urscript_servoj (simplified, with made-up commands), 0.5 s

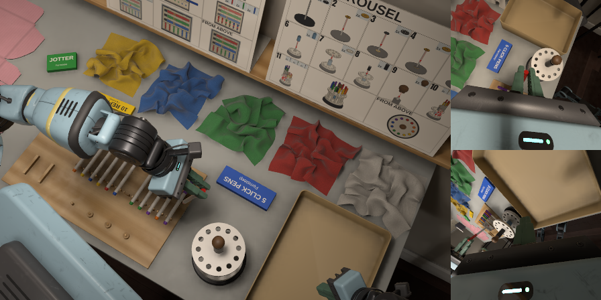R joints 122 31 -79 63 -66 89 -141, 625 -159 169, -10 51 -86, -11 -86 -50, 0. L joints 144 51 -100 111 102 -56 6, 545 148 221, 35 -47 -81, -80 -60 0, 10. Torso joints 353. Base. Camera 380 -150 1163, 25 33 -91, 80 -60 0
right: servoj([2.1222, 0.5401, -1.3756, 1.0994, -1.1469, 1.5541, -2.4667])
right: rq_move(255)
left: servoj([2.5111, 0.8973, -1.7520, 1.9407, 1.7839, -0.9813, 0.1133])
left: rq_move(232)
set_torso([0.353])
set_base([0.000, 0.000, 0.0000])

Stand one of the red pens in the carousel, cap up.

right: servoj([2.1256, 0.5404, -1.3747, 1.1003, -1.1464, 1.5558, -2.4650])
right: rq_move(254)
left: servoj([2.2803, 0.8167, -1.5371, 1.7842, 2.1438, -0.7954, -0.4962])
left: rq_move(255)
set_torso([0.352])
set_base([0.000, 0.000, 0.0001])
